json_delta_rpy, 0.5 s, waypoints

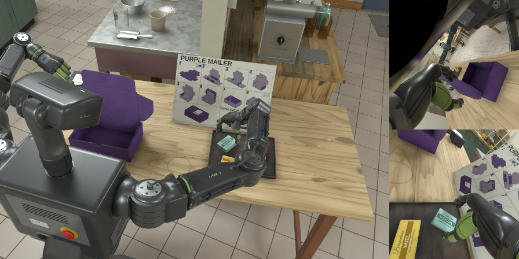R 599 -330 66, 0 -1 -100, 46 89 -1, 78, tips 15 1 125, 24 94 126, 6 94 126, -10 40 66, -21 39 59. L 518 325 216, 15 -53 -83, 48 78 -41, 55, tips 15 -12 124, 24 -82 125, 7 -82 125, -10 -40 67, -21 -39 59. Base. Camera -393 -429 1051, 69 17 -70, 28 -96 5

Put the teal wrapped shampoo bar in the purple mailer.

{"right": {"position": {"x": -1.0, "y": 0.2, "z": -39.3}, "grip": 0.68, "thumb": {"thumb_x": 0.0, "thumb_y": 7.0, "thumb_z": 0.0}, "index": {"index_x": 0.0, "index_y": -5.6, "index_z": 0.0}, "middle": {"middle_x": 0.0, "middle_y": -9.3, "middle_z": 0.0}, "ring": {"ring_x": -0.1, "ring_y": 0.5, "ring_z": 0.4}, "little": {"little_x": 0.2, "little_y": 0.0, "little_z": 0.0}}, "left": {"position": {"x": 0.0, "y": -0.1, "z": 0.0}, "thumb": {"thumb_x": 0.0, "thumb_y": -0.1, "thumb_z": 0.0}, "index": {"index_x": 0.3, "index_y": 0.6, "index_z": 0.0}, "middle": {"middle_x": -0.1, "middle_y": -0.1, "middle_z": 0.6}, "ring": {"ring_x": -0.2, "ring_y": 0.1, "ring_z": 0.5}, "little": {"little_x": 0.3, "little_y": 0.0, "little_z": 0.1}}, "base": {"forward": 0.0, "left": 0.1, "turn_left": 0.0}}
